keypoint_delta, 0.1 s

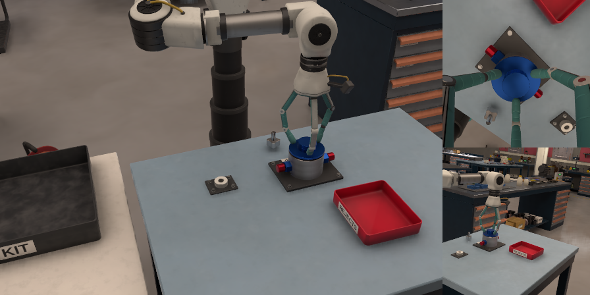R 189 640 949, 0 100 -1, -85 -1 -52, 56, tips 0 -34 200, 29 17 199, -30 17 199. Camera 730, -2 56 83, 100 4 0

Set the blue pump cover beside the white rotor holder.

R501500500495500498504501504t500504499i497498500m503498500
